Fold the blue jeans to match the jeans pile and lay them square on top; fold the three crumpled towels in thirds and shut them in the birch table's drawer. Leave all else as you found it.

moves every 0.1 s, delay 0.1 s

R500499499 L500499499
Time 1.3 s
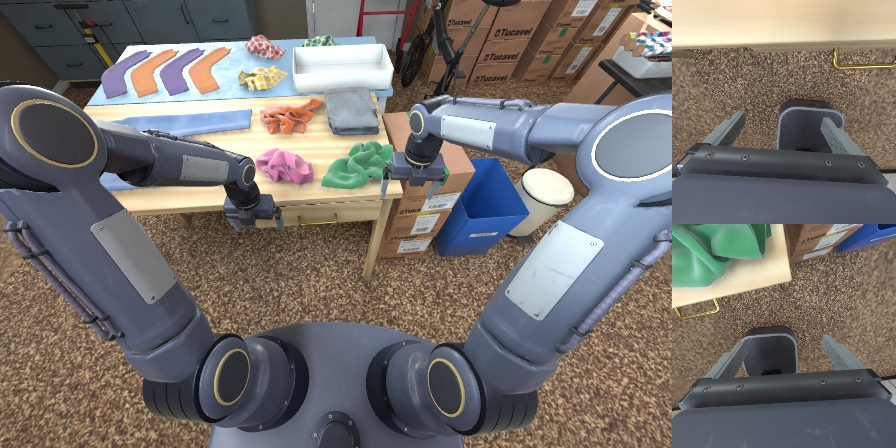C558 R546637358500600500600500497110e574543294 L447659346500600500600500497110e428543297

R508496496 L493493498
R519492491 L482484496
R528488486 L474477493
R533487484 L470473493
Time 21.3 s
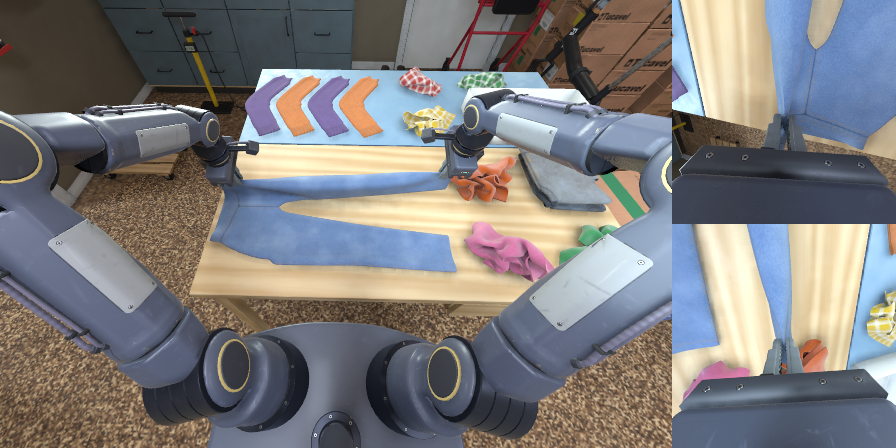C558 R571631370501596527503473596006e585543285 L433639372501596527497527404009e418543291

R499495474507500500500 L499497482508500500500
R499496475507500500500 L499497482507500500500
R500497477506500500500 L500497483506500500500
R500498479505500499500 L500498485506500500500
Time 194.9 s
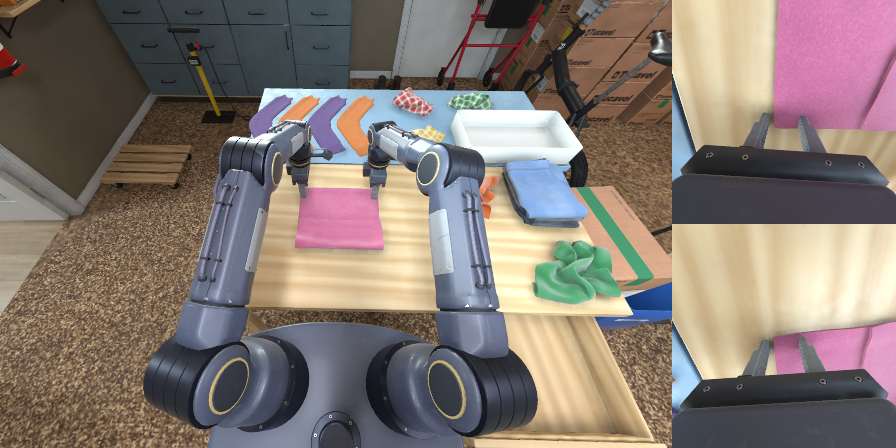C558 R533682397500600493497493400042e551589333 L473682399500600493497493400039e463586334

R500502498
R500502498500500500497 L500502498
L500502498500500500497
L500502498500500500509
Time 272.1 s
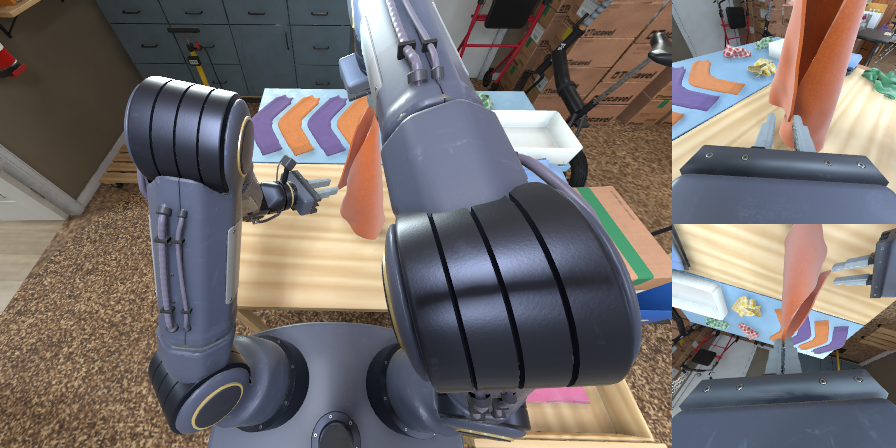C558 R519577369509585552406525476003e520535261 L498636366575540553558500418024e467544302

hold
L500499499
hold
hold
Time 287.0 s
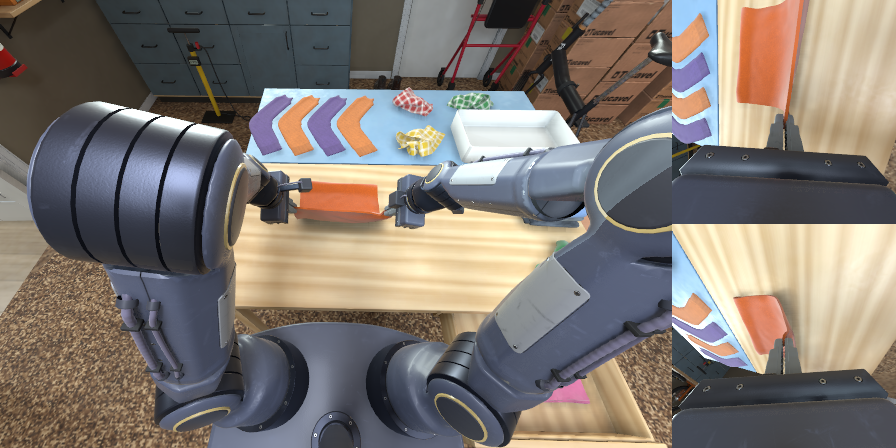C558 R534643348471588538490537408003e558532275 L472643350522590537500538407003e472533275

R499516477497500500500 L499516477497500500500
R499516477496500500500 L499516478496500500500
R499515478496499500500 L499515478496501500500
R500515480497499500500 L499514479497501500500e497501505
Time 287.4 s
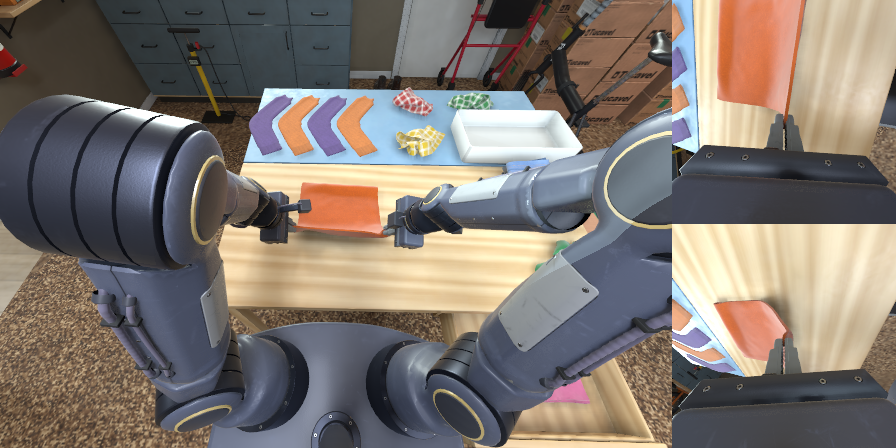C558 R533650338471590533491532406003e561532276 L472650340522592532500533406003e468533276

R500515479497499500500 L499514479497500500500e498501506
R499514480497499500500 L499514480496500500500e495501508
R499513481497499500500 L499514481497501501500e493501508
R499512482497500500500 L499512482497501500500
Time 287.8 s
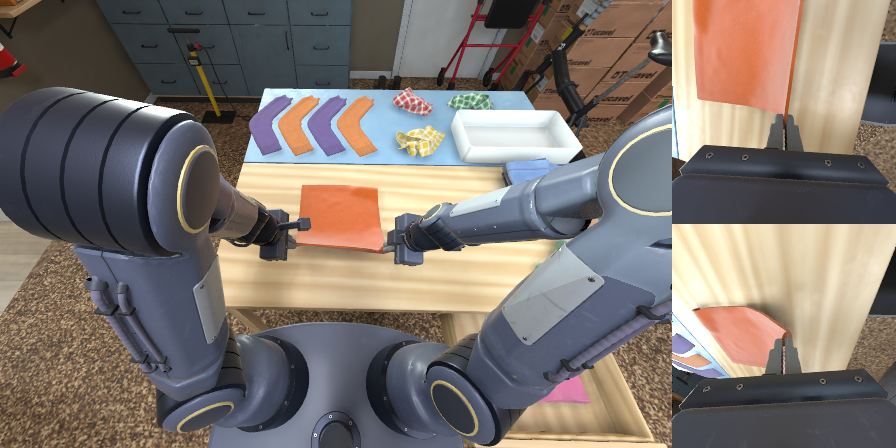C558 R533657329471591529492528404003e564534279 L471657332522594527500528404003e466533279

R500507489498500500500 L499507489498500500500
R500502496
hold
hold
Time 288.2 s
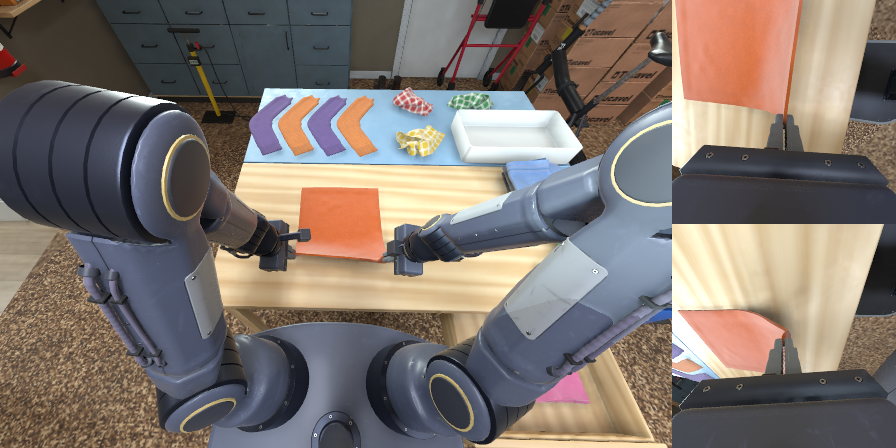C558 R533660325471592526492525404003e567535282 L471660327522594525499525403003e464533281

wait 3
R499500500
hold
R500500499
hold
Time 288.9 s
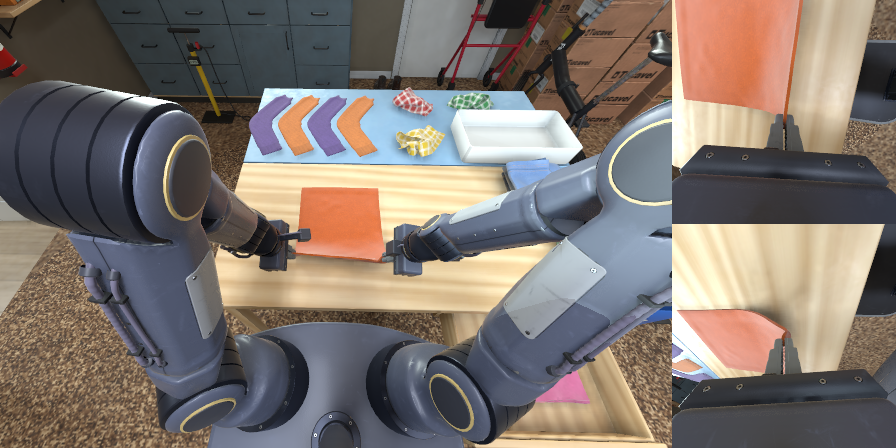C558 R533660325471592526492525404003e566535282 L471660327522595525499525403003e464533281

hold
R500498504497500500500 L500498504497500500500
R500497511494499500500 L500497510494501500500
R501497516493498500500 L499498514493501500500
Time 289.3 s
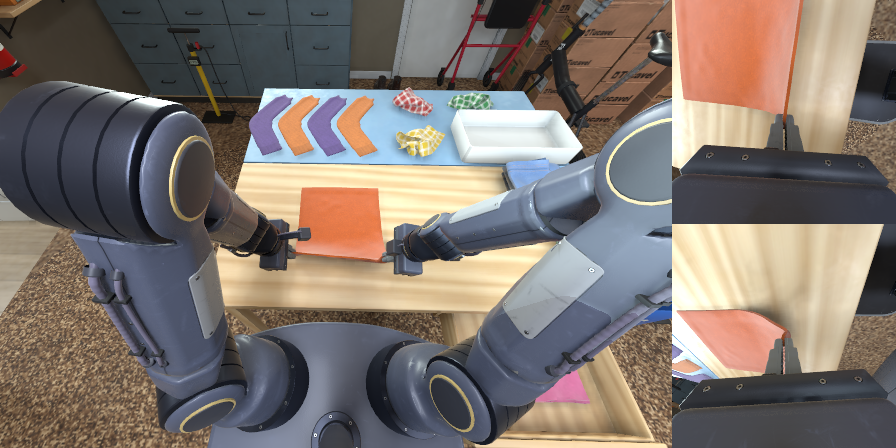C558 R533660325470592526492525403003e564535282 L471660327522595524499525403003e466534281

R502498516492499500500 L499498515492501500500
R501498516491499500500 L500498516491501500500
R501499517491498500500 L500499516491501501500
R501500518490498500500 L500500517490500501500e519517521
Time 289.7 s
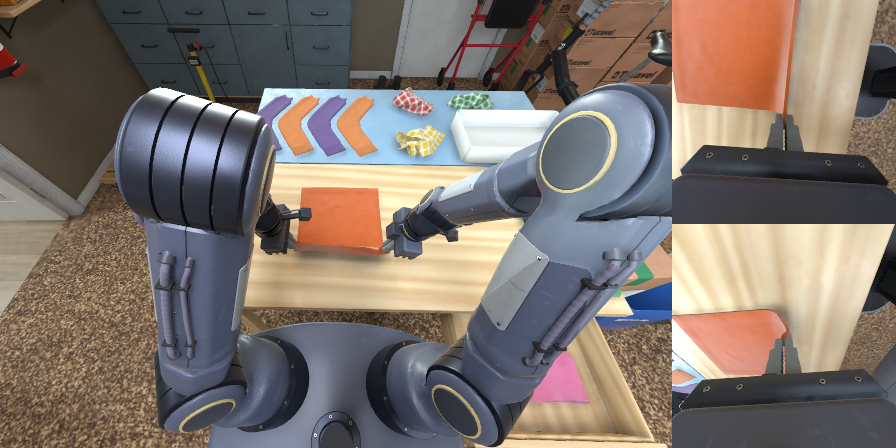C558 R533659333470594512494511401003e554536287 L471659335522597511497512401003e476538287

R501501518490499500500 L500501517489501500500e516519524
R501503519489498500500 L500503518488501500500e512522528
R501505518488498501500 L500505518488501500500e508523529
R501507518487498501500 L500507518488501500500e505525531
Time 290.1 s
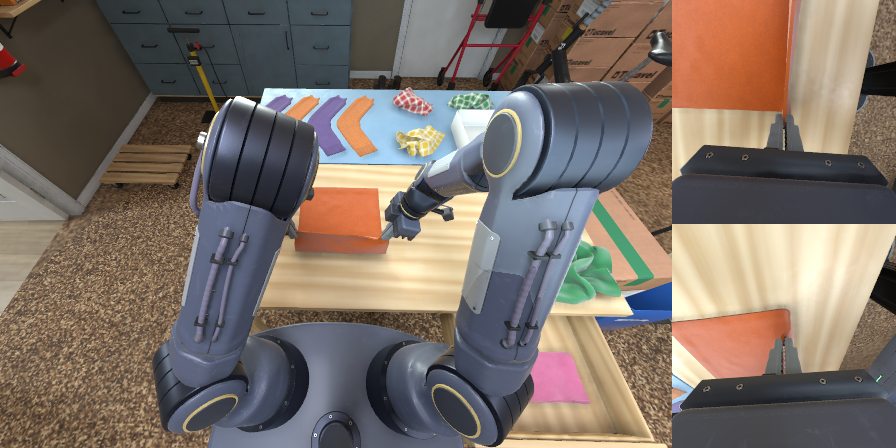C558 R534660341469595496497495400003e547541297 L471660343520598494496495400003e483547297

R500509518488498500500 L500509518488502500500e502527532
R500510518488498500500 L500510517488502500500e500529531
R500510517488498501500 L501510515487501500500
R501511516488498501500 L501511514487501500500
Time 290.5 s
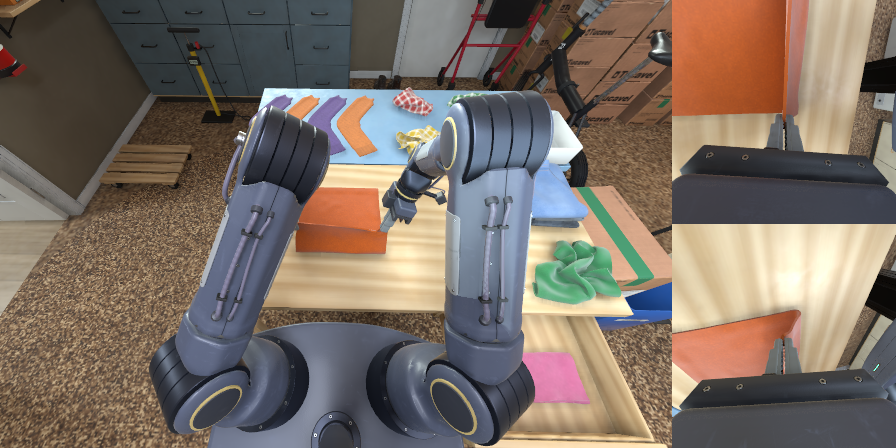C558 R534664350469592477500476403003e543552310 L472664351520595475494476403003e485558310

R501512514488498501500 L500512514488501500500
R500512513488498500500 L500512512489501500500
R500512513489499500500 L500513511489501500500
R500513511490499501500 L500513510490501500500
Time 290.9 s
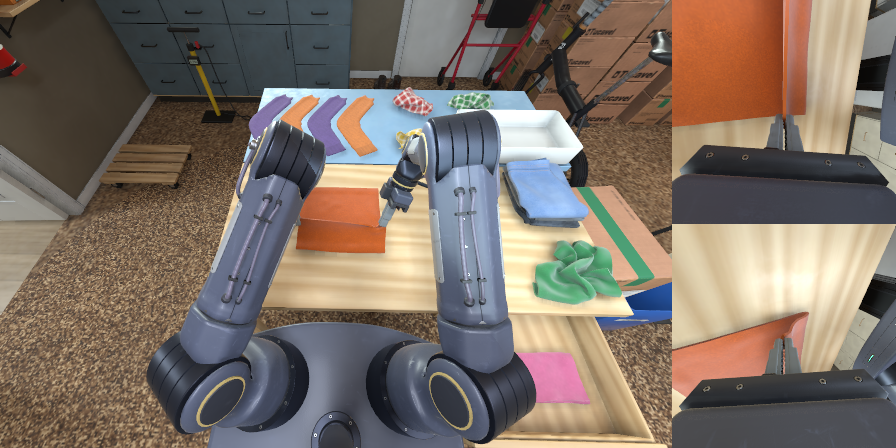C558 R534668356469587461503460408003e542567322 L472668357519589459493460409003e482572321

R500513510491499501500 L500512509491501500500
R500513509492499500500 L500512508492501500500
R500512507493499500500 L500512507493500500500
R501508504495499501500 L500508504495500500500
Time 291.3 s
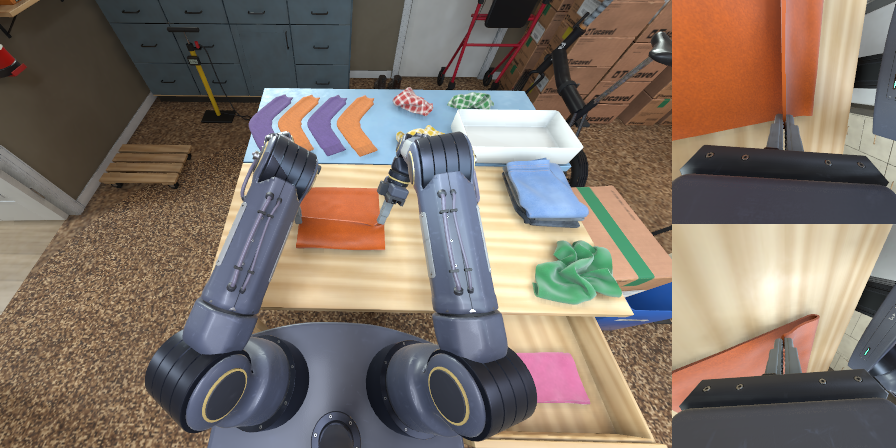C558 R534675362469579447505446416003e543582330 L472675362517581445491445417003e478585329

hold
R500499499
L500499499
R500499499500500500510 L500499500500500500510
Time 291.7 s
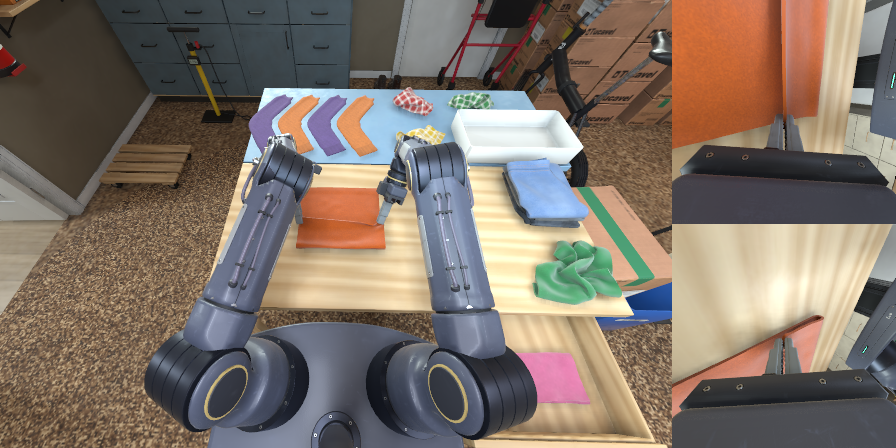C558 R535677363469576443507442419003e544588332 L472677363517579441491442419003e476590332

R500499500500500500506 L500499500500500500506
R500498500500500500512 L500498500500500500512
R499498500 L500498501
R499498501501499499515 L499498501500500500511
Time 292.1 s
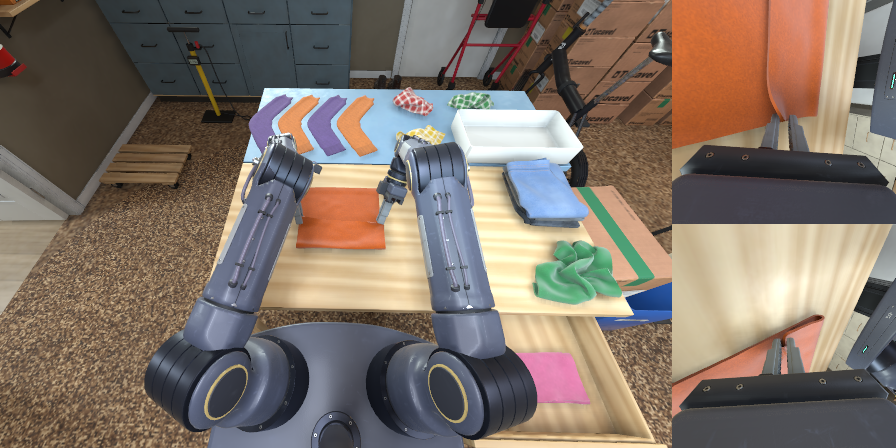C558 R535677363469576443507442419007e545588332 L472677363517579441491442419011e476590332

R499498501 L499498500
R500497500500500500500 L500498500
L500498500
hold
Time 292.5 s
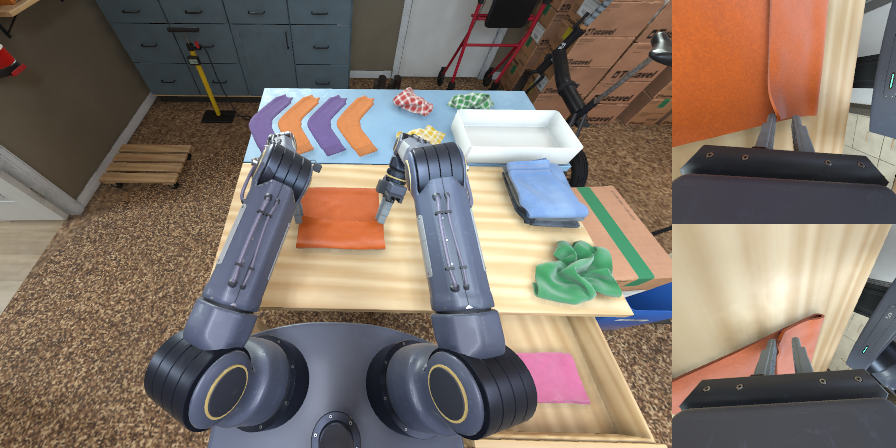C558 R534676364470577443507442419022e544588332 L472676364517579441491442419022e476590332

hold
R499495509502500498500 L500495508503500500500e501504501
R500492518505500497504 L501492518505500501504
R500491523507499496500 L501492523507501503500
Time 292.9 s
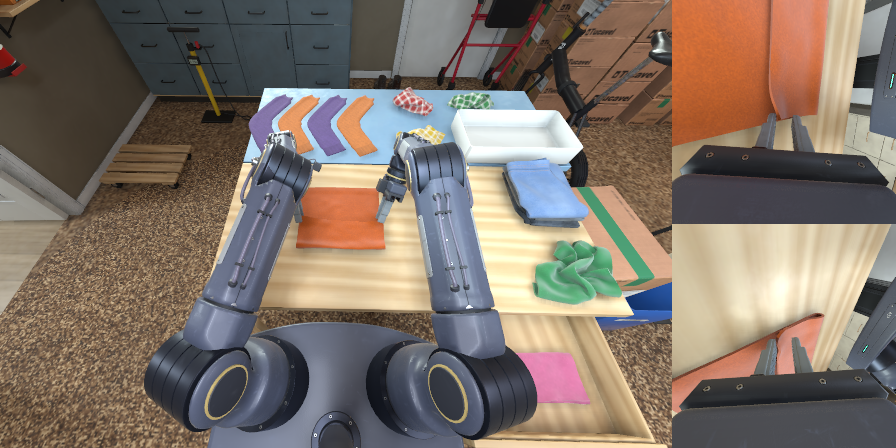C558 R534675366470577444506443418022e544588332 L472675366517580442491443418022e476591332

R500493524509499494508 L501493524510500504508
R499494526512500493500 L502493527513500504500
R499494527515500492511 L501494529515500505505
R500497528516500491500 L501497530516500505500
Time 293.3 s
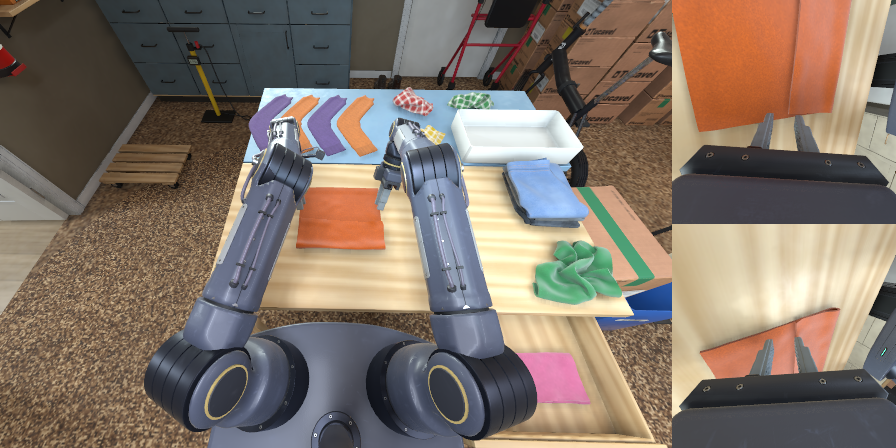C558 R534673377478587455502455411030e542589331 L473672377513588454493455411030e476590332

R500499527516500491504 L502499529516500505504
R499503526515500492500 L502503528516500505500e510502497
R499506525515500492503 L501506526515500505503e511505497
R499509523514500492500 L501509523514501504500
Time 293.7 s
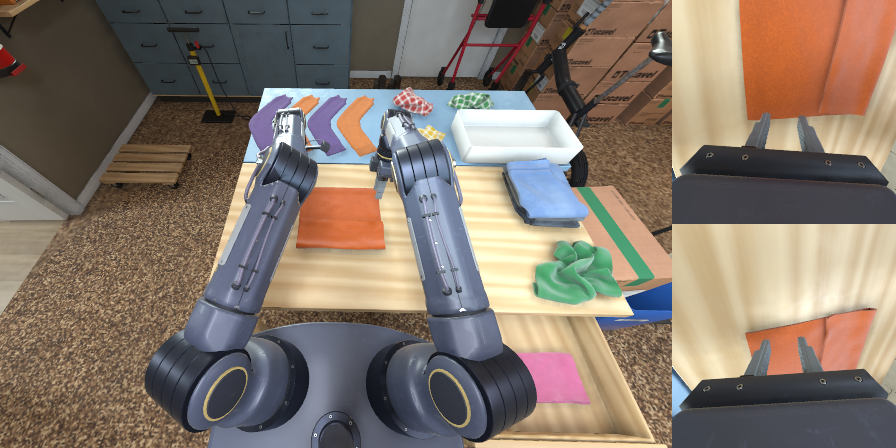C558 R534672389490597477498476403039e537586330 L474672391506597477496477403039e479589330

R499508519512500493500 L502509520512501503500
R500505511507500495500 L501506511508500502500
hold
hold
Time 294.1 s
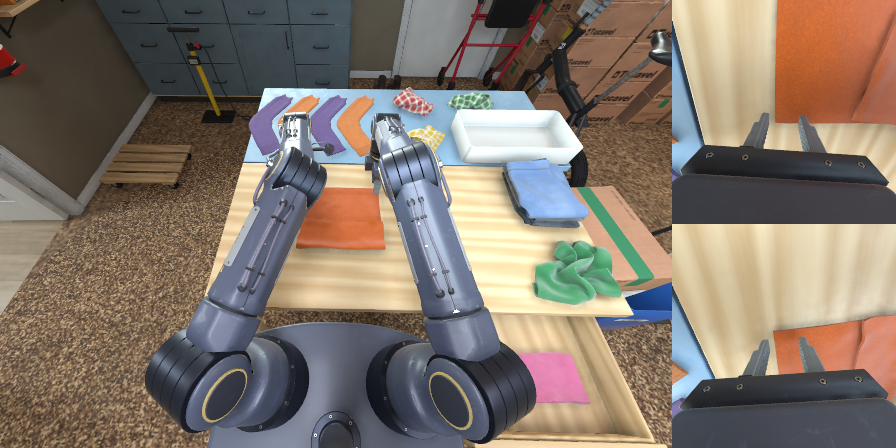C558 R534676398500600493496493400042e532587329 L474676399501600493496493400042e482590329

R500499499
hold
R500500499
R500503498 L499503498
R500507498 L499507497499500501500
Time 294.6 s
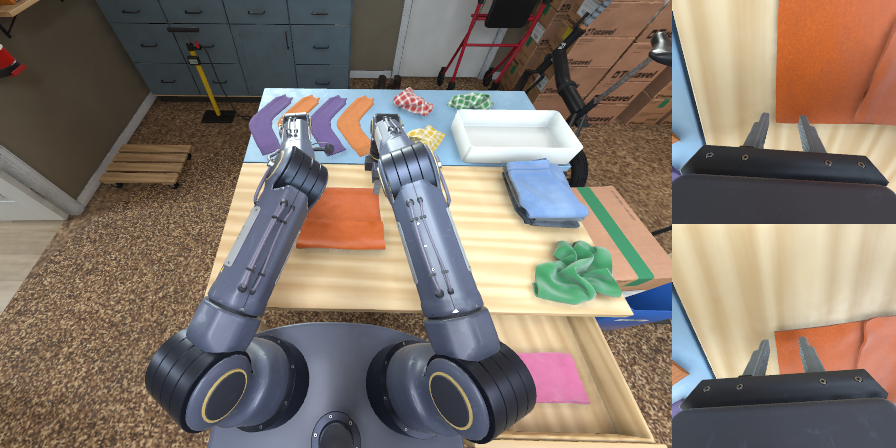C558 R534676398500600493496493400042e532587329 L474676399501600494496494400042e482590329

R500509499e499510503 L499509497
R500508499500499501500e498510503 L499508497
R500505499e501507502 L499505497500499500500
R500501499500500500500e501504500
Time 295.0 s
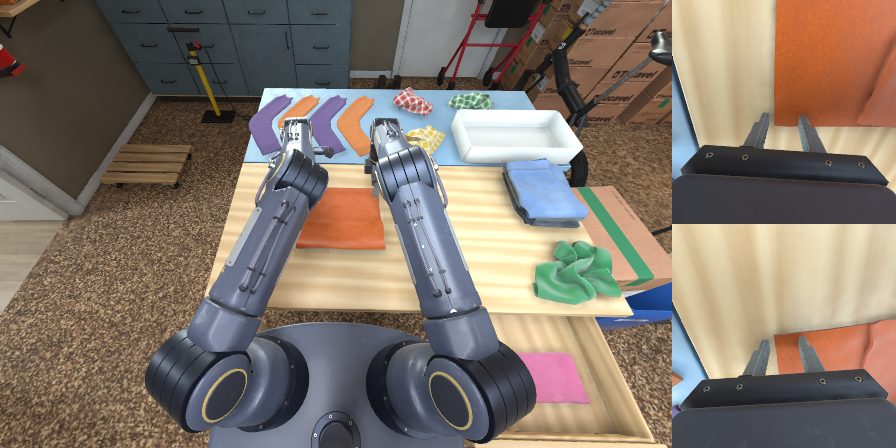C558 R534680398499600493497493400042e531590330 L474680398500600493496493400042e483592330

hold
hold
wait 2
L500500499
R500501498 L500501499
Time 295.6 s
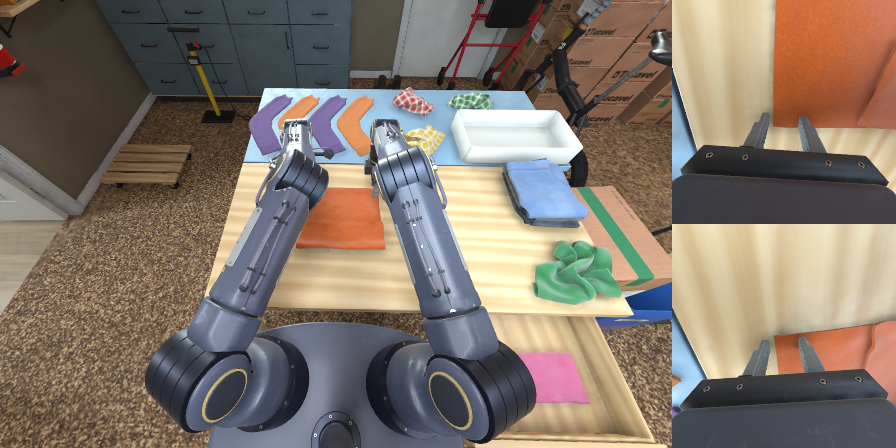C558 R534680398499600493497493400042e531590330 L474680398500600493497493400042e483592330

R500503498 L500502499
R500503499 L500502498
R500502499 L500502498
R500503498 L500502499
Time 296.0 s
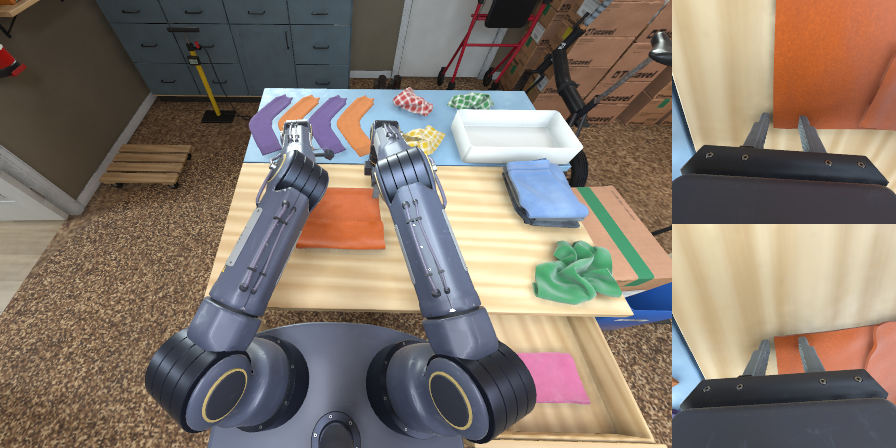C558 R534681398499600493497493400042e531591330 L474681398500600493497493400042e483593330

hold
L500502499
R500503498500500500496 L500502499500500500495
hold
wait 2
